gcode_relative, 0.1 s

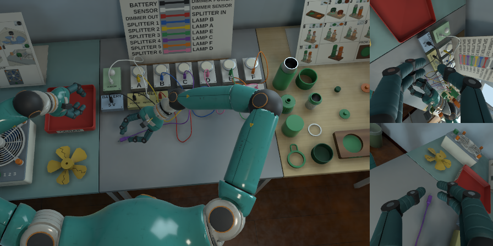R 421 41 104, -25 79 -56, 73 53 43, 21, tips 0 -20 145, 12 18 146, -12 19 147. L 504 175 233, 42 -34 -84, 76 -38 54, 21, tips 0 20 146, 12 -18 147, -12 -19 147. Base. Camera -19 -120 1270, 37 -3 -93, -8 -100 0

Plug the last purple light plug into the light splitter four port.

T1 G91 G1 X0.2 Y4.0 Z-17.3 A-0.2 B1.2 C-0.4 S21.0
T2 G91 G1 X-7.4 Y19.7 Z5.0 A1.7 B-1.6 C-5.4 S21.5
